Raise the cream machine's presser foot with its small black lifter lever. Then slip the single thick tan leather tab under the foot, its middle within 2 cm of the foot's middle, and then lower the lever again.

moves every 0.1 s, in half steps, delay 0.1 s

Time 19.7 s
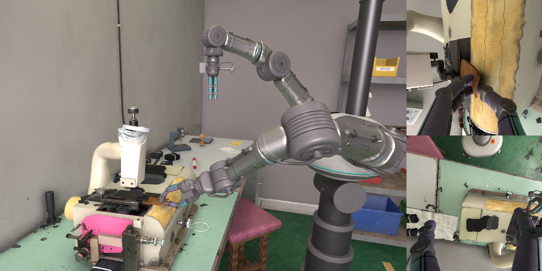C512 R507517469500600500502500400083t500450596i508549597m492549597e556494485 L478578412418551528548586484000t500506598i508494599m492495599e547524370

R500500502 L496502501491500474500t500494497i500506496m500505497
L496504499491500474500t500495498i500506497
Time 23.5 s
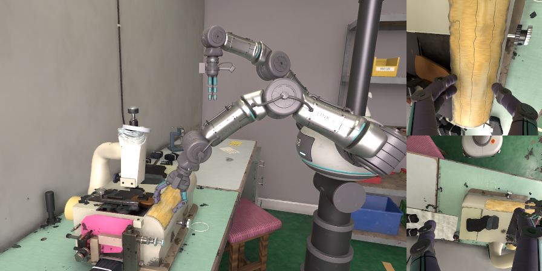C512 R507517469500600500502500400083t500450596i508549597m492549597e557494485 L479581413458590509588543481039t500526597i508476597m492475597e545514411

L510486500501498506500t500501500i500498500m500498500
L524470501503498515500
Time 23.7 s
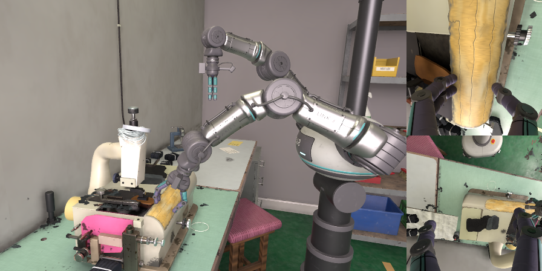C512 R507517469500600500502500400083t500450596i508549597m492549597e557494485 L479581413457590509588544481039t500526597i508476597m492475597e545514411

L533446507504498521500t500505500i500495500m500495500
L534424515504498521500t500501500i500499500m500499500
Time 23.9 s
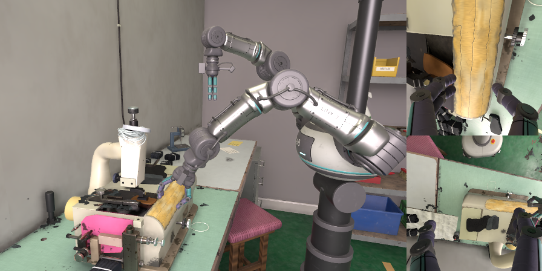C512 R507517469500600500502500400083t500450596i508549597m492549597e557494485 L482576413451587510585550482041t500526597i508474597m492474597e547509411

L520410522503500515500t500504500i500496500m500496500
L499408524t500506500i500494500m500494500
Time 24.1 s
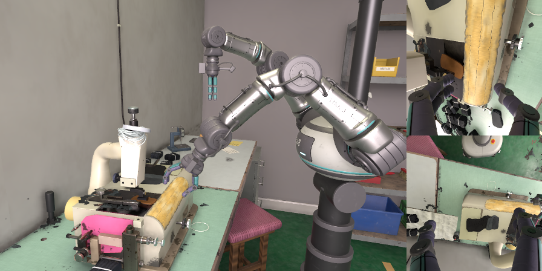C512 R507517469500600500502500400083t500450596i508549597m492549597e557494485 L485567415445583511581556484044t500528597i508473597m492472597e553501410

L475438522t500508500i500491500m500492500
L462474517i500493500e484520509
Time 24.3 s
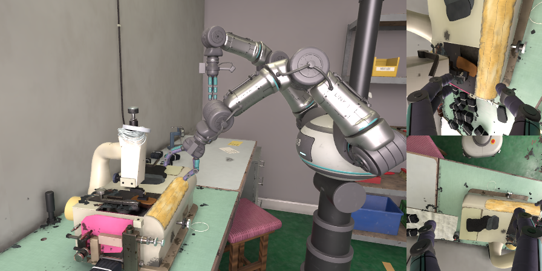C512 R507517469500600500502500400083t500450596i508549597m492549597e557494485 L483557418444582511580558484054t500533597i508468597m492468597e557497414

L471504511e479522494
L489522504e485516493
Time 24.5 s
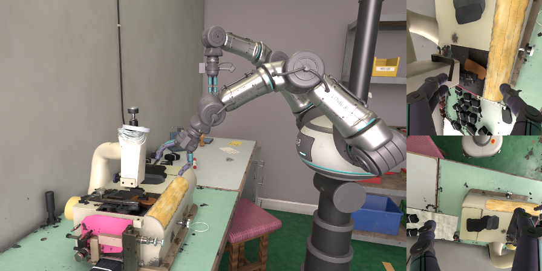C512 R507517469500600500502500400083t500450596i508549597m492549597e557494485 L480556419444582511580557484059t500535597i508465597m492465597e556499414

L502530502e491510496
L506534499e491506496
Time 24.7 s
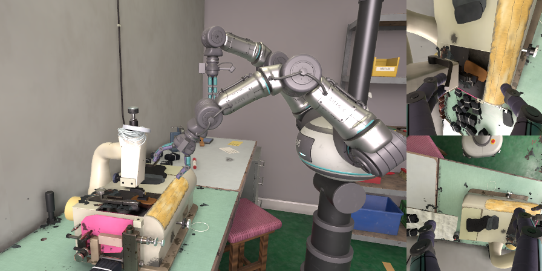C512 R507517469500600500502500400083t500450596i508549597m492549597e556494485 L479560420444582511580557484061t500536597i508464597m492463597e554501413

L504536499e489510496
L500538500e487516495
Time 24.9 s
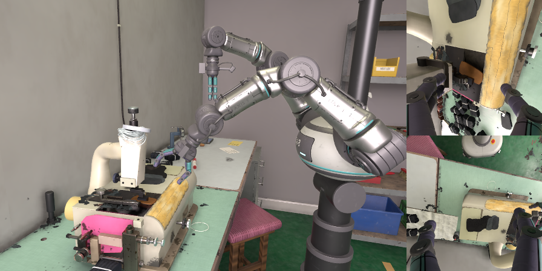C512 R507517469500600500502500400083t500450596i508549597m492549597e556494485 L480563419444582511580558484062t500536597i508463597m492463597e553501413

L494536501i500501500m500502500e484520497
L489534502e482522498
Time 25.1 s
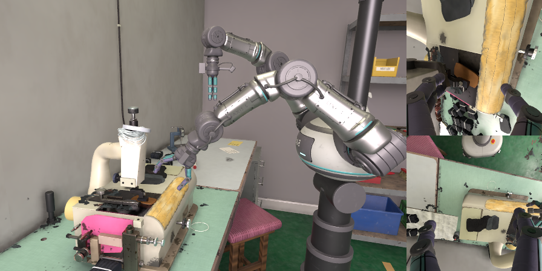C512 R507517469500600500502500400083t500450596i508549597m492549597e556494485 L479567420444582512580558484062t500536597i508462597m492463597e552503412

L487528502
L487522504i500504500m500502500
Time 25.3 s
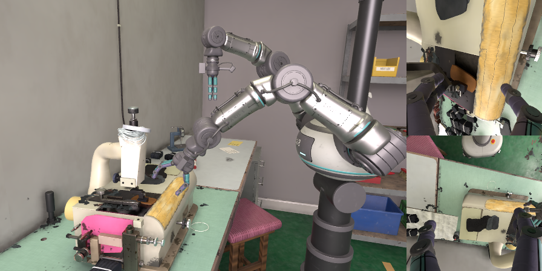C512 R507517469500600500502500400083t500450596i508549597m492549597e556494485 L478571420444582512580558484063t500536597i508461596m492463597e550505412

L489518502m500502500
L491514502i500505501m500502500
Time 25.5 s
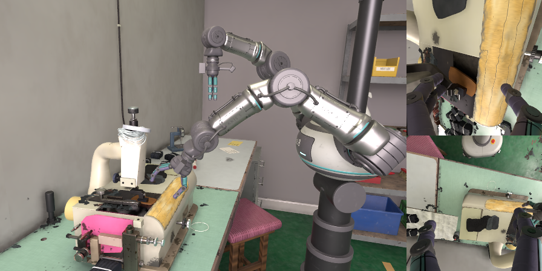C512 R507517469500600500502500400083t500450596i508549597m492549597e557494485 L477573420443582512580558484063t500536597i508461596m492463597e548508412

L494508501i500507501
L496504501
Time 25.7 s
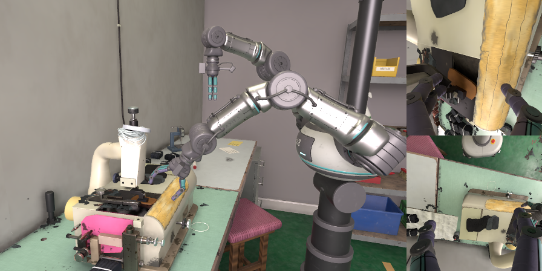C512 R507517469500600500502500400083t500450596i508549597m492549597e557494485 L476574420443582512580558484063t500536597i508460596m492464596e547509412

L498502500i500508501
Li500508502
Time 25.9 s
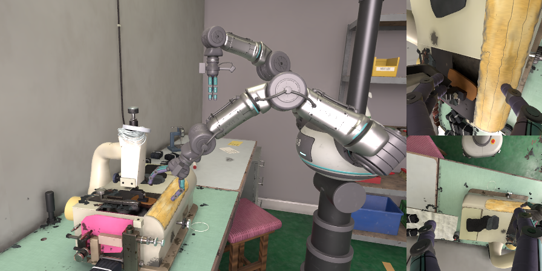C512 R507517469500600500502500400083t500450596i508549597m492549597e557494485 L475574420443582512580558484062t500536597i508462596m492464596e547510412

Lm500502501
L500500500i500500501
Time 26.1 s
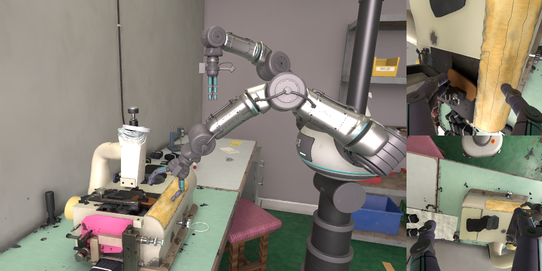C512 R507517469500600500502500400083t500450596i508549597m492549597e557494485 L475574420444582512580558484059t500536597i508467597m492464596e547510412

L502498500t500502500i500495500m500500501
L513490498t500506499i500491499m500496500
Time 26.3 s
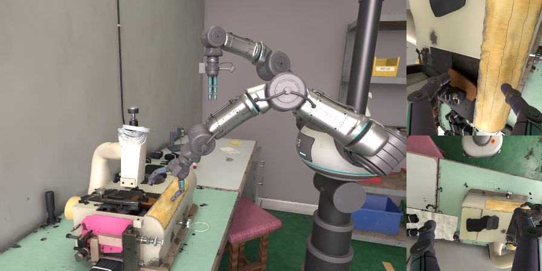C512 R507517469500600500502500400083t500450596i508549597m492549597e557494485 L475574420444582512580558484059t500536597i508468598m492464597e547510412

L525478495t500502499i500495499m500499500
L540466486t500504499i500494499m500496500
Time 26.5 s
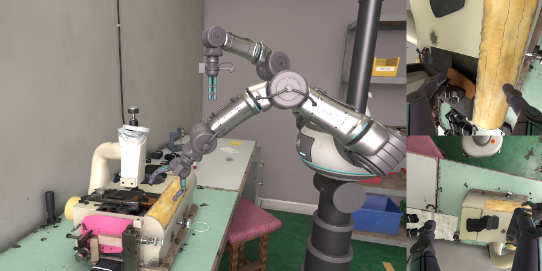C512 R507517469500600500502500400083t500450596i508549597m492549597e557494485 L477573420444582512580557484066t500539596i508463597m492462597e548509412

L550458473t500501500i500499500m500499500
L559456461t500504500i500496500m500496500
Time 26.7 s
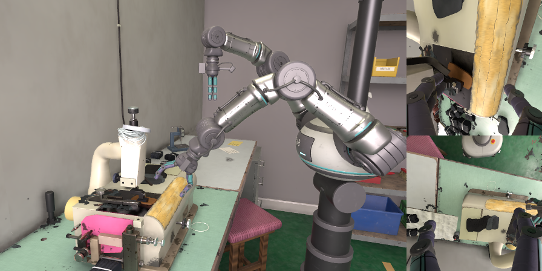C512 R507517469500600500502500400083t500450596i508549597m492549597e557494485 L482569418444582512580558484068t500540596i508460597m492461597e551504411

L560456453t500506500i500494500m500493500
L557460452t500508500i500491500m500491500
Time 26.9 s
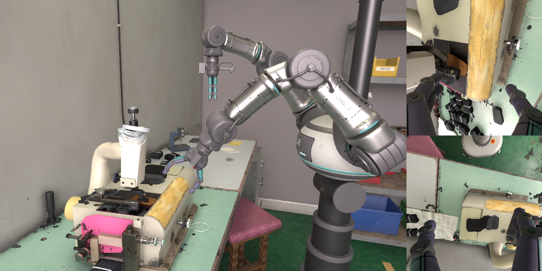C512 R507517469500600500502500400083t500450596i508549597m492549597e557494485 L488564413444582512580558484072t500542596i508459597m492459597e556497407

L549466457
L537476469
